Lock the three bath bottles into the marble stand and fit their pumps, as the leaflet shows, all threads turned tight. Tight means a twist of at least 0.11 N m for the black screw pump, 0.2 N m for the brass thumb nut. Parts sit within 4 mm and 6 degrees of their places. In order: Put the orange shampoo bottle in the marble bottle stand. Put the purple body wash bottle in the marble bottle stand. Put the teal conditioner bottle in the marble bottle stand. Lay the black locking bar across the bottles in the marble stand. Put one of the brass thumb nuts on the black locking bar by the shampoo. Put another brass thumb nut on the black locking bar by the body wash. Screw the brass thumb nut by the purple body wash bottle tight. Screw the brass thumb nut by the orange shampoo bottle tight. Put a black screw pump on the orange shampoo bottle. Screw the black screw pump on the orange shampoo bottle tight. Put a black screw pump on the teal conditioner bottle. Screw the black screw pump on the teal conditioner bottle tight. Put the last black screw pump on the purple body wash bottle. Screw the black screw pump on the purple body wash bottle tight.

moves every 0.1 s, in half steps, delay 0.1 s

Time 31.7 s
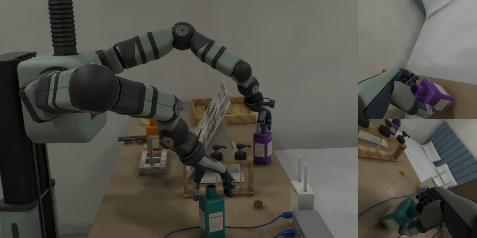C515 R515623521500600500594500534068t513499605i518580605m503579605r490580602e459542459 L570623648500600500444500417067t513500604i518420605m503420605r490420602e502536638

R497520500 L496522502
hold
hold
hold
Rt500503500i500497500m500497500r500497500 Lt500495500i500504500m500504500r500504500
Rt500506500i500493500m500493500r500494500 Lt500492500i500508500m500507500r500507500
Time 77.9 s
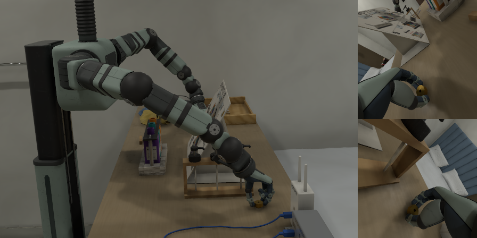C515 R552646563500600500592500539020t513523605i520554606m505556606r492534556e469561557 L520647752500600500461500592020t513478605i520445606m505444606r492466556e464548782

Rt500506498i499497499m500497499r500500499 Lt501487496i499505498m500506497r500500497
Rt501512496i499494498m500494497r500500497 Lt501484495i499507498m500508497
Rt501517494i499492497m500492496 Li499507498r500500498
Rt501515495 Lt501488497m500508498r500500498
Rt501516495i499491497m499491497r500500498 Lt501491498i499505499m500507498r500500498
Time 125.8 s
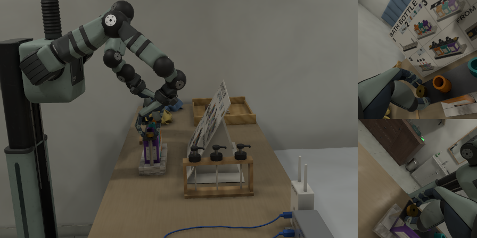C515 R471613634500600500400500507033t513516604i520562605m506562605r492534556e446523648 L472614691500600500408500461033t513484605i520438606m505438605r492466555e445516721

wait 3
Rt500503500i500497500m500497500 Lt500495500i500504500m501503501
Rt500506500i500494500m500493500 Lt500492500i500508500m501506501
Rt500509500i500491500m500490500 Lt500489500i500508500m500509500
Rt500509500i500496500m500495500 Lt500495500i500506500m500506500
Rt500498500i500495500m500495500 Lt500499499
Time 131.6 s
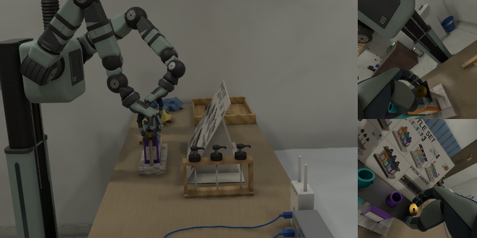C515 R470613634500600500599500488034t513516604i520562605m506562605r492534555e424499630 L472615692500600500590500544033t512483605i520438605m505438605r492466555e457522744

R497498500497408500500 L499496502499414502500
R497500503497402500500 L499498502499406502500
R497500500500394500500 L499498502500400500500
R496500499500388500500 L497498500500394500500
R496500499500386500500 L498498499500392500500
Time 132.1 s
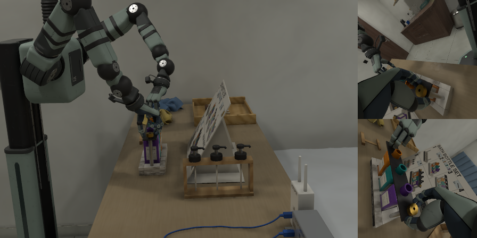C515 R470613634500600500572500569034t513516604i520562605m506562605r492534555e423506615 L471614692500600501527500596033t512483605i520438605m505438605r492466555e455518762

R497498503500386500500 L500500500500392500500
R497498503500388500500 L500500500500394500500m500499501
R496500502499396502500e555544530 L500498500501400498500e488476451
R496500502500406503500 L498498499500408497500
R496500502500410503500 L498498499498412499500e483482408
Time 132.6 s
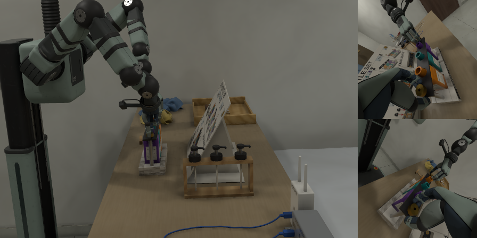C515 R470613634501600500481501598033t513516604i520562605m506562605r492534555e435516620 L472614692500600501437499578033t512483605i520438605m505437606r492466555e451511754

R496498502500410500500 L498498499500412500500e491500407
R497498503500410500500 L500498500500412500500e503524414
R499498504500404500500 L500500500500404500500e495528405
R499500504500396500500 L500500503500396500500
R497498503500406500500 L499498502503406500500
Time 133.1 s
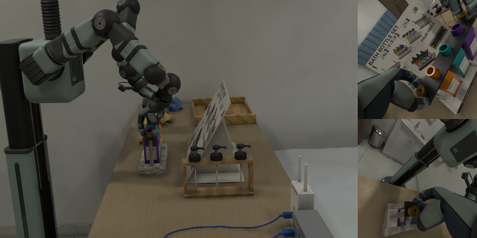C515 R471613634500600500414500551034t513516604i520562605m506562605r492534555e445523636 L472614691500600499400500508033t512483605i520438605m505437606r492466555e448514730

R496498505500424500500 L496498502503424500500
R497498503498456499500 L496500502500456500500e486512460
R497498503497484500500 L497500503500482500500
R497498503499498502500
R499500502500500500500
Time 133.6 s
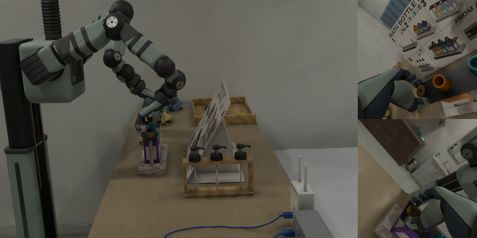C515 R470613634500600500400500507034t513516604i520562605m506562605r492534555e447525649 L472614692500600500407500462033t512483605i520438605m505437606r492466555e444516720

hold
R496498502
hold
Rt500501500i500499500m500499500 Lt500498500i500502500m500502500
Rt500504500i500495500m500496500 Lt500495500i500505500m500506500
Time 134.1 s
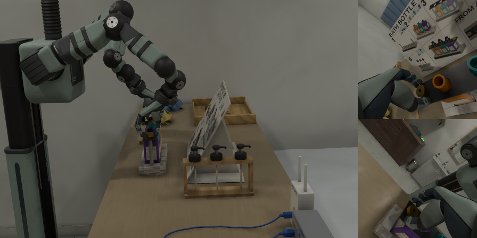C515 R470613634500600500400500507033t513516604i520562605m506562605r492534555e447525649 L472614692500600500407500463033t512483605i520438605m505437606r492466555e444516720

Rt500508500i500492500m500492500 Lt500492500i500508500m500509500
Rt500510500i500490500m500490500 Lt500493500i500505500m500506500
Rt500503500i500499500m499499500 Lt500498500i500506500m500506499
Rt501507498i499499499m499500499r500500499 Lt501497499i500502500m500502499
Rt501513495i499497498m499497497r500500497 Lt501490497i499504498m500505497r500500499
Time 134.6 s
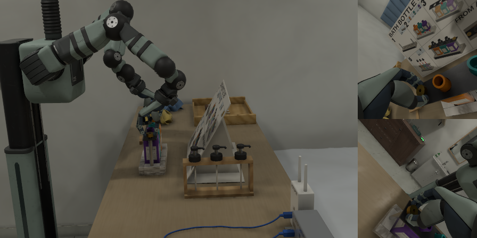C515 R471613634500600500400500507021t513521605i520555605m505556605r492534555e447525649 L472614692500600500407500463021t512479605i520446606m506445606r492466555e444516720

Rt501515495m500495497 Lt502483495i499506497m499507497r500500497
R496498502500502500500t501516495i500494498m500493498 L497498500500504500500t502482495i499507498m499508497
R496498502500522500500t501515496r500500498 L499498502498522499500
R494498501500548500500r500500498 L499498502498544499500i499508498r500500498
R494498501500574500500i499495499r500500498 L499498502500570500500r500500498
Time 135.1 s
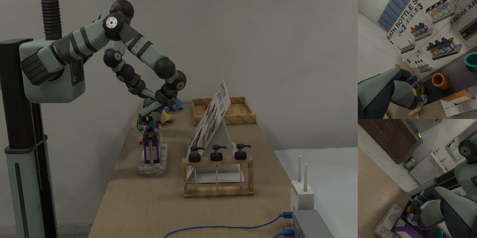C515 R471613634500600500403500523018t513523604i520553604m505555604r492534551e446525643 L472614692500600500403500478018t513477604i520446605m505447605r492466552e445514723

R494500501500592500500r500500498 L499500502500588500500r500500498
R496500502500600500500r500501498 L499500502498594499500
R497500500500600500500 L499500502498594499500t501483495r500500498e529496612
R497500500500600500500 L497500500500594500500e509488596
R497500500500598500500t503515496r500501498 L497498500500592500500e502490579
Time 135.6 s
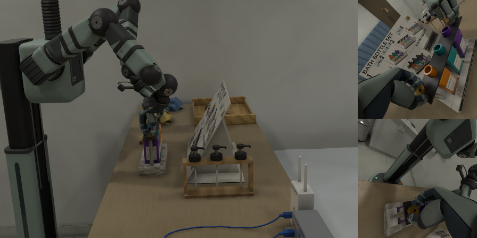C515 R470613634500600500453500588018t512524604i520553604m505555605r492535549e438519623 L472615692500600500417500556018t513477604i520446605m505447605r492466549e450510747

R498500499500598500500 L497498500500594500500r500499499
R498500499500600500500 L497498500498596499500
R498500499498602499500 L499500502497598500500
R498500499498602499500 L499500502498600499500
R500500497498602499500 L497500500500600500500t500483495r500499499
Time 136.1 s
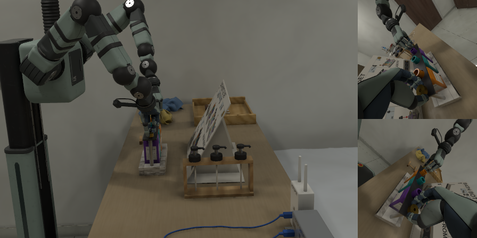C515 R470613635500600500541500591018t513525604i520554605m505556605r492536547e427509616 L472615692500600500489500599018t513477604i520446605m505447605r492465548e454515762

R500500497501602498500 L497500500500598500500
R500500497498602499500t501512496i499493498m500491497r500501500 L497500500500598500500
R501498498498600499500 L499500502500598500500
R501498498498594499500 L499500502500592500500
R501498498501590498500 L499500502500586500500
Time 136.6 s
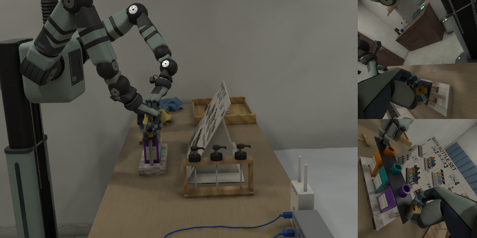C515 R470613635500600500597500524018t515525604i520554605m506555605r492536547e424501625 L472615692500600500569500572017t512476604i521446605m505446605r492464547e457521750

R502498501501584498500e525488611 L496500502501580498500
R500498503500580500500e523498623 L496500502501578498500
R500500503500578500500t498512497i498494499m499494498e518504603 L497500503500576500500
R500500503500574500500t498509497i499497499m500496498e515512582 L497500503500568500500
R499498502500566500500e512514567 L497500500500562500500
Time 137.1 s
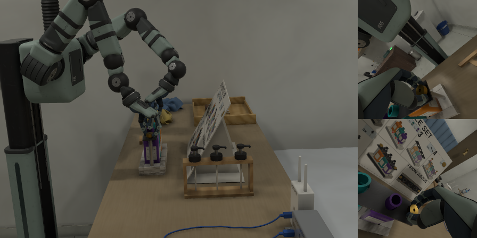C515 R471613634500600500589500454018t513523604i520553605m505555605r492536547e428500651 L472615692500600500599500510017t512476604i521446605m505446605r492464547e456525732

R499498502500546500500t500511497e509512539 L497498500500542500500
Rt500510498
Lt501485495i498509497m501507497
Rt501510498
hold
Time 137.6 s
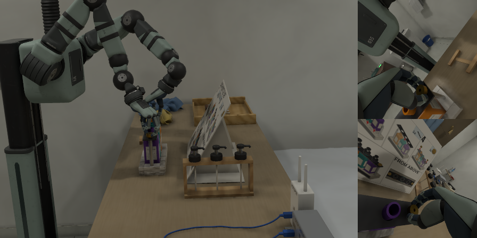C515 R471613634500600500577500437019t512523604i520553605m506556604r492536547e429501657 L472615691500600500600500492018t512476604i520446605m506446605r492464547e454526727

hold
hold
R499500502
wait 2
Rt501506498i500498499m500497499 Lt501489497i499506498m500505498
Rt500502500i500499500m500499500 Lt500497500i500501500m500501500
Rt500499500i500501500m500501500 Lt500501500i500499500m500499500
hold
Rt500499500i500501500m500501500 L497500503t500501500i500499500m500499500
Ri500502500m500501500 Li500499500m500499500
Rt500496500i500504500m500504500 Lt500503500i500496500m500496500
Rt500495500i500506500m500505500r500499503 Lt500506500i500494500m500492500r500501503
Ri500505501r500498505 Lt501505500m500494500r500501504
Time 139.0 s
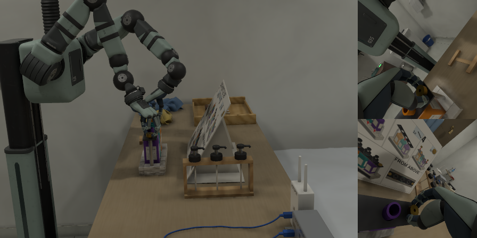C515 R471614634500600500578500437026t512520604i520557604m506559605r492536547e429501656 L472615692500600500600500492026t512480605i520442605m506442606r492464547e454525727

R499498502t501498500i500504501r500498505 Lt501502500m500497500r500501504
Rm500501501r500499505 Lr500501505
Rr500499504 Lr500501504
R499498502498492499500 L499498502500494500500
R497498500498468499500 L499498502500470500500r500500502
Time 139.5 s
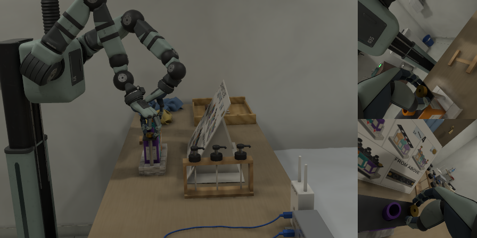C515 R471613634500600500578500437033t513517604i520562605m506563605r492534554e429501656 L472615692500600500600500492033t513483605i520438605m506437606r492466554e454525728

R496498499500446500500 L497500500500446500500
R497498497500430500500 L499500502500432500500
R497500497498424499500e481498388 L497498500500426500500e516490575
R495500496498420499500e480506398 L497498500500422500500
R495498496499418502500 L497498503500420500500
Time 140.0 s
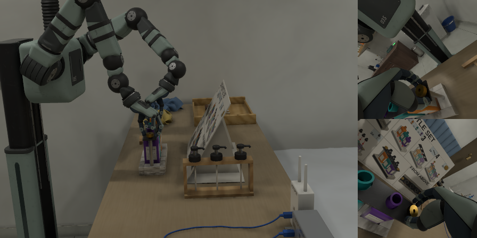C515 R471614634500600500599500487033t513517604i520562605m506563606r492534555e425500632 L472615691500600500590500544033t513483605i520438605m506437606r492466556e457523744

R497498497499414502500 L499498504500418500500
R497500500500406500500 L499498502500410500500
R497500500500396500500 L499498502500400500500
R497500500500390500500 L499498502500396500500
R497500500500388500500 L499498502498394499500
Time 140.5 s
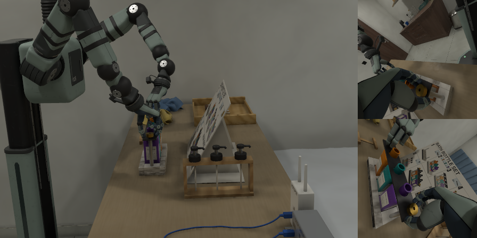C515 R471613634500600500575500566033t513517604i520562605m506563606r492534555e422506614 L472615692500600501528499596033t513483605i520438605m506438606r492466556e455518761

R496500502500388500500 L500498500498394499500m499500500e487482515
R496500502500390500500 L500498500500394500500
R496500502500394500500 L499500502500398500500e487476456
R496498502500402500500 L499498502500406500500e486478432
R496498502499408502500 L497498500500412500500e484480409
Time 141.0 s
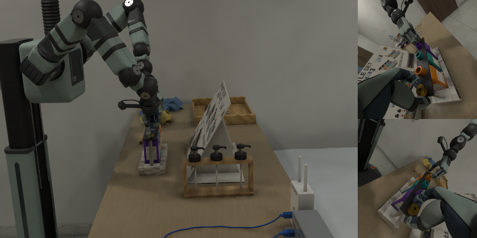C515 R471614634501600500486500599033t513517604i520562605m506562605r492534555e434516618 L472615692500600500439500579033t513483605i520438605m505438605r492466556e451512756

R496498505499410502500 L497498500501412498500e491496404
R497500503499412502500 L499500502501412498500e502522413
R497500503500406500500 L499500502500406500500e494526404
R499498504500400500500 L499500502500400500500
R498498506500408500500 L497498500500408500500
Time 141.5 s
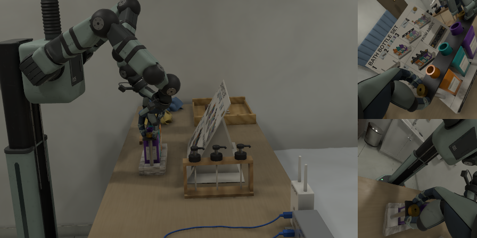C515 R471614634501600500416500555033t513517604i520562605m506562606r492534555e444522634 L472615692500600500400500510033t513483605i520438605m505438605r492466556e448514731

R496498505499424502500 L496498502500426500500
R497498503499456502500 L496500502500456500500
R497498503500484500500
hold
hold
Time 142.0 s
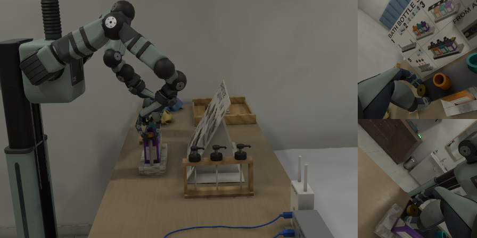C515 R471613634500600500401500512033t513517604i520562605m506562606r492534555e446524646 L472614692500600499406500465033t513483605i520438605m505438605r492466556e446516722

Rt500502500i500498500m500498500 Lt500498500i500502500m500502500
Rt500505500i500495500m500494500 Lt500495500i500505500m500505500
Rt500508500i500491500m500491500 Lt500491500i500508500m500508500
Rt500510500i500494500m500494500 Lt500495500i500505500m500505500
Rt500499500i500494500m500494500 Lt500495500i500505500m500506500
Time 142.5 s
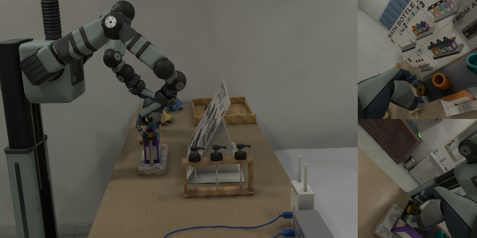C515 R471613634500600500401500513022t513521605i520555606m506556606r492534555e446524646 L472615692500600500406500466022t513478605i520444606m505444606r492466556e446516722

Rt500507498i499497499m499496498 Lt500496499i499503499m500502499
Rt501516495i499492497m499492496r500500498 Lt501485495i499508498m500507497r500500498
Rt503526490i498489495m499489494 Lt503475491i498512496m500511495
R499498502500502500500t503526490r500500497 L497498503500502500500t503473489i498514495m500513494r500500497
R499498502500522500500t503526490i498488496m500488495 L499498502500520500500t503473489i497515495m499513494
R497498500498546499500i498487496r500500498 L500498503500544500500r500500498
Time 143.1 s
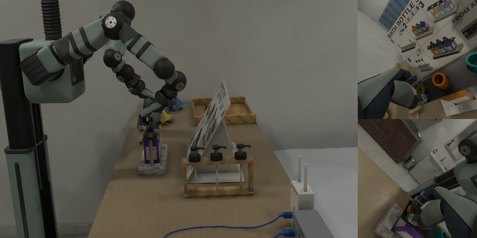C515 R471614634500600500402500519018t512524604i520554605m505553605r492534552e446524644 L472615692500600500404500471017t513476604i521446605m505447605r492466553e446516723

R497498500498572499500r500500498 L500498503500568500500r500500498e523488560
R497498500500590500500t505527489i498486495m499487494r500500498 L500498503500586500500r500500498
R498498499500600500500r500500498 L500498503498594499500
R498500499500602500500m499486494r500501498 L500498503498596499500t501473489m501511495r500500498e524498618
R498498499500600500500r500501498 L502498501498596499500e507490602
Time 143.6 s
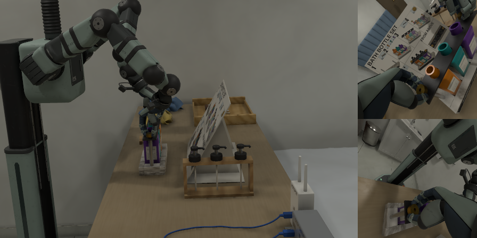C515 R471614634500600500443500582017t511524604i520553605m505554605r492534549e439520623 L472615692499600500410499543016t514476604i520445605m504448605r492466550e452513745

R500498497500600500500 L500498500498596499500e501494584
R500500497498602499500 L500498500498598499500r500499498
R499500494498602499500t506526490r500501499e457466477 L501498498498596499500
R499498494498602499500 L501498498498596499500
R499498494498600499500 L501498498498596499500
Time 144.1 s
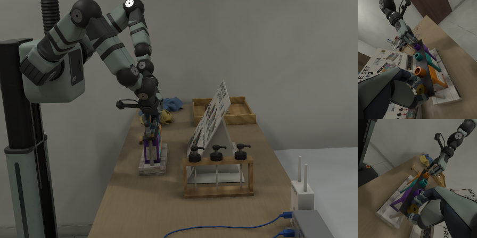C515 R471614635500600500530500595017t512524604i521554605m506554605r492535547e427511615 L472615692500600500475500597017t514475604i520445605m504447605r492465548e453516763

R499500494498600499500 L500498497500596500500t500473489r499499499
R499498494498600499500 L498498499500596500500
R498498493498588499500 L498498499500584500500
R499498494498570499500 L498498499500566500500
R499498494498540499500 L498498499500538500500
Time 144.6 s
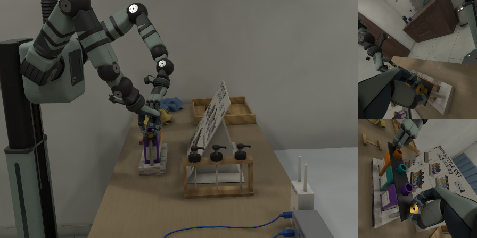C515 R471614635500600500589500546017t513524604i521554605m506553605r492536547e422504617 L472615692500600500549500587017t514475604i520445606m504447605r491464547e457520756

R499498494498516499500
L498498499500504500500
hold
hold
R498498499498516499500 L497498500500516500500
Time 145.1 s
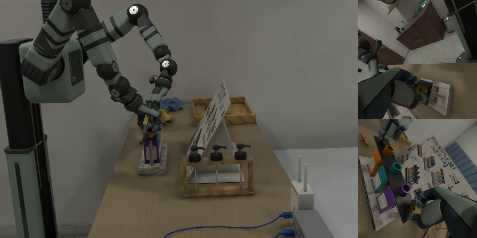C515 R471614635500600501592500540017t513524604i521554605m506553605r492536547e422503618 L472615691500600500555500584017t514475604i520445606m504447605r491464547e457520755

R499498504498534499500 L496498499500534500500t498473488
R501498506498548499500 L496498499500550500500
R500496503500558500500 L496498499498560499500
R500496503500562500500t509527489r500501500 L496498499498566499500
R500496503501562498500 L494498501500566500500
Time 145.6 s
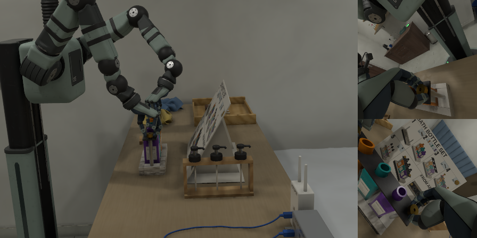C515 R471614635499600500600501498017t508524604i521552605m506554605r492536547e425500633 L472615691500600500585500552017t515476604i519445606m504447605r491464547e457523745

R499496504500552497500 L494498501500558500500
R499496504500542497500t512528489 L494498501500546500500t495474488
R500496503500524500500 L494498501500526500500t493474488
R500496500500510500500
R498496499 Lt491474489m501510496
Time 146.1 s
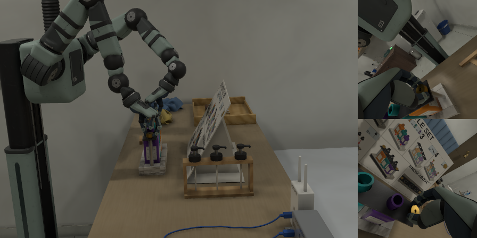C515 R471614635500600500595500468015t512524604i520549604m506554605r492536547e428500648 L472615691500600500597500523016t518475604i519445605m504448605r491464547e456524736

Ri498491497m498485493
hold
Lt490473489
hold
Lt489473488i499514495
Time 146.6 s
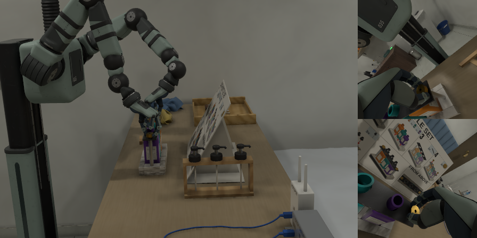C515 R471614635501600500595500468015t512524604i520549605m504554605r492536547e428500648 L472615691500600500597500523017t517476604i519446605m505448605r491464547e456524736

L497498500500504500500
L497498500500512500500
L497498500500518500500
L496498499500514500500
L496498499500508500500
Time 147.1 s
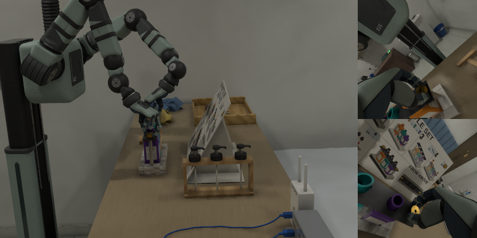C515 R471614635501600500595499468015t512524604i520549605m504554605r492536547e428500648 L472615691500600500599500515017t516476604i519446605m505447605r491464547e456525734

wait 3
Rt504514496i499495498m501492497 Lt495486496i500507498m500505498
Rt499500500i500499500m500499500 Lt500499500i500500501m500501500
Rt500499500i500501500m500501500 Lt500501500i500499500m500499500
hold
Rt501501500i500501500m499501500 Lt498500500i500499500m500499500
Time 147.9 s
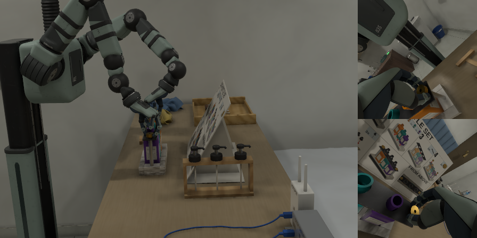C515 R471614635501600500595499468019t512521605i520550605m504555606r492536547e427500648 L471615691500600500599500514020t518478605i519445606m505446605r491464547e456525733

Rt501500500i500501500m499501500 Lt498500500i500498500m500498500
Rt501497500i500505500m500505500 Lt497504500i500495500m500494500
Rt500493500i500512500m501507500r500499504 Lt496506499i500493500m500492500r500501504
Rt500494499m501505499r500498505 Lt495506499i500495500
Rt500498499i500506500m501502499r500498506 Lt497503500r501501504
Rr500499504 Lt499500500r501501505
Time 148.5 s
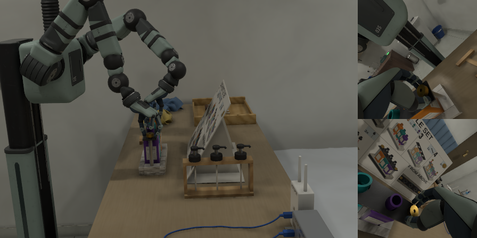C515 R471614635501600500595499468034t512515604i520562605m504562605r492535551e427500648 L471615691500600500599500513034t513485604i519438606m505438605r491465550e456525733

Rt500501500m501500500r500499503
Lr500501504
Rr500500501 Lt500499500r500500502
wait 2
R496500502
R494500501
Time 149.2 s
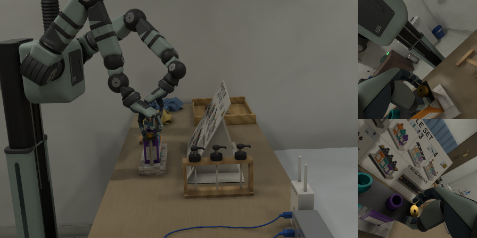C515 R471614635501600500595499468033t512516604i520562605m505562605r492534555e427500648 L472615691500600500599500514033t513484604i519438606m505438605r492466556e456525733

hold
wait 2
Rt500502500i500497500m500497500
Rt500506500i500494500m500493500
Rt500509500i500491500m500491500
Rt500510500i500495500m500495500
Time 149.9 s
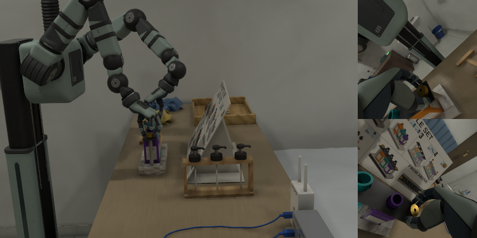C515 R470614635501600500595499468026t513520604i520558605m505558605r492534555e428500648 L472615691500600500599500514033t513484604i519438606m505438605r492466556e456525733

Rt500503500i499495500m500501500
Rt500502500i499499500m500497499
Rt501513496i499494498m499491497r500500498
Rt502522491i498489496m499486494
R499498502500510500500t502518494i499492497m500489496r500500497
R499498502500530500500t502518494i499492498m500488496
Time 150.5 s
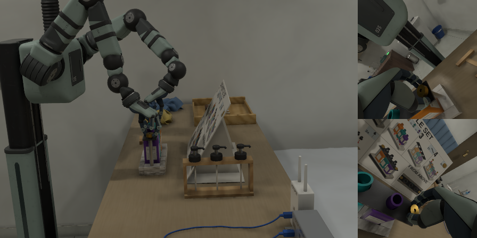C515 R470614635501600500594500467017t513525604i520552605m505555605r492534553e428500649 L472615691500600500599500514033t513484604i519438606m505438605r492466556e456525733

R499498502500544500500t502521493i499491497m500487495r500500498e509510546
R499500502499548502500t504524491i498490497m499486494r500500498e511510522
R497500500502548501500t506526489i498490496m499483493r500500498e511510512
R496500499502550501500r500500498e512512507 L498500499
R496500499500540500500t510526490r500500498e511512499
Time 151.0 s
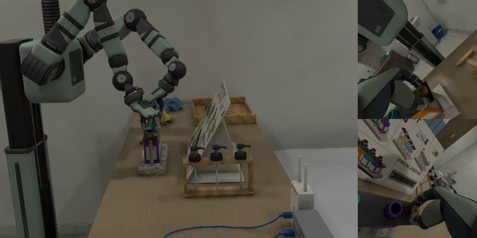C515 R471614635500600500575500434016t507525603i520550604m507556606r492534550e429502657 L472615691500600500599500514033t513484604i519438606m505438605r492466556e456525733

Rt512526489i498492497m497482492r500501498
hold
Rt515526489r500501499
hold
Rt515526489m496481491r500501499
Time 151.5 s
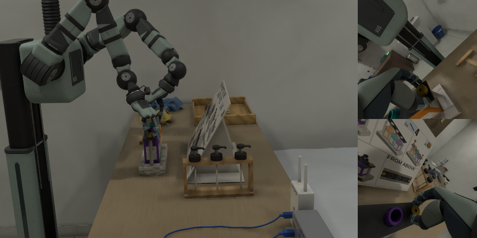C515 R471614635501600500566499425016t506525603i520550604m508557606r492535548e430502656 L472615691500600500599500514033t513484604i519438606m505438605r492466556e456525733

hold
hold
R497498497500516500500t514526489i498490497m501483493
R498498496500526500500
R497498497500520500500
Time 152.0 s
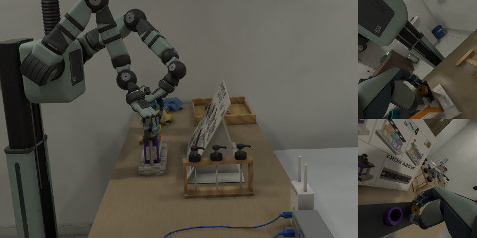C515 R471614635501600500561499421016t508525604i521551605m504556606r492536547e430503658 L472615691500600500599500514033t513484604i519438606m505438605r492466556e456525733

R497498497500510500500t515526488i497490496m500483492
hold
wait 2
Rt509514496i498495498m499491496
Rt499500500i500499500m500499500
Rt500499500i500501500m500501500
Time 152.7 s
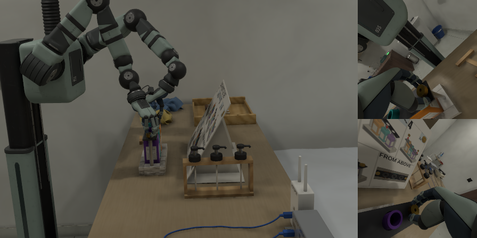C515 R471614634501600500556499417017t508524604i521551605m506557606r492536547e430503658 L472615691500600500599500514033t513484604i519438606m505438605r492466556e456525733

hold
Rt502500500i500502500m500501500
Rt502500500
Rt502496500i499505500m500504500
Rt503492500i500509500m500506499r500499504
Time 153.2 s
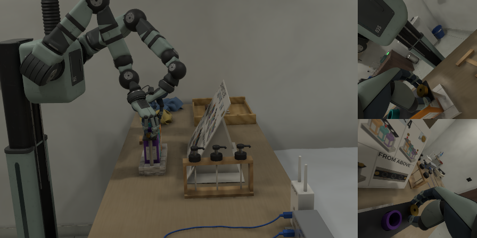C515 R471614634501600500556499417023t508521604i522555605m506559606r492536547e430503658 L472615691500600500599500514033t513484604i519438606m505438605r492466556e456525733

Rt504493500i498510500m500504499
Rt503497500i499505500r500499504
Rm499500500r500499504
Rr500499504
Rt501501501
